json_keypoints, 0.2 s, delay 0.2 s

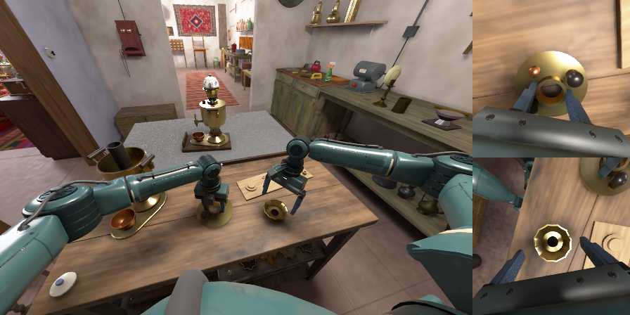R 415 -249 86, -14 22 -97, 85 53 -1, 108. L 480 -24 28, 0 0 -100, -39 -92 0, 55. Base. Head -14 38. Camera 113 -21 551, 76 -19 -62, -24 -97 0
{"right": {"points": [431.8, -274.8, 201.7, 360.4, -282.9, 86.2, 468.9, -214.9, 85.3]}, "left": {"points": [479.3, -23.9, 147.9, 465.3, -58.8, 28.0, 494.1, 10.1, 27.8]}, "base": [0.0, 0.0, 0.000], "head": [-0.240, 0.664]}

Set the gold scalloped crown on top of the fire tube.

{"right": {"points": [429.4, -273.7, 180.4, 359.2, -281.0, 64.1, 467.7, -213.0, 64.8]}, "left": {"points": [478.0, -22.5, 167.8, 466.0, -52.8, 47.9, 491.0, 6.9, 47.8]}, "base": [-0.2, 0.1, 0.000]}
